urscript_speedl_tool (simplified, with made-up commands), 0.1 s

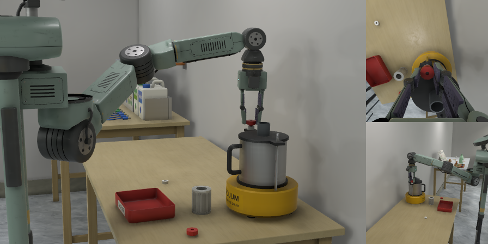R 214 293 1625, 0 100 0, 100 0 2, 30. Base. Camera 557, 0 19 98, 100 0 0

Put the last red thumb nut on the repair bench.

speedl(in_tool([-0.001, -0.002, -0.005, 0.01, 0.00, -2.23]), a=5)
rq_move(203)
set_base([0.000, 0.000, 0.00])
